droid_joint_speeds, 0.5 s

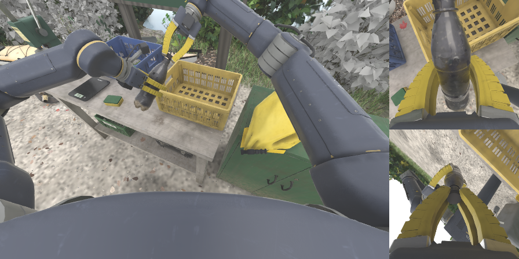R joints 89 4 -70 55 -93 121 -165, 595 118 1215, -56 54 -63, -13 -81 -57, 17. L joints 79 56 -70 133 -135 84 11, 537 176 1123, 49 -40 -77, -67 -74 -5, 57. Camera 91 2 1473, 56 2 -83, 3 -100 0

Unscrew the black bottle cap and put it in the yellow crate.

[0.05, 0.00, -0.05, -0.08, -0.01, 0.07, 0.15, 0.97, 0.00, 0.00, 0.00, 0.00, 0.00, 0.00, 0.00, 0.52]
